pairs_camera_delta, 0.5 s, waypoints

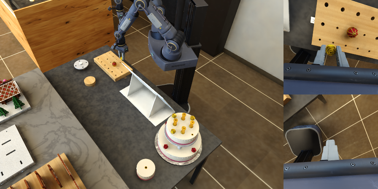R -192 -649 1953, 0 66 75, -22 -73 65, 0. L -159 -299 1719, 0 66 75, -75 -50 44, 25. Base. Camera 1235, 0 -66 -75

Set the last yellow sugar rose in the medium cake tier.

R: position x=+0 y=+0 z=+0 grip=+1 | L: position x=-46 y=+50 z=-193 rotation rx=+0.0 ry=+18.4 rz=+20.7 grip=-9 | base forward=+0 left=+0 turn_left=+0.0
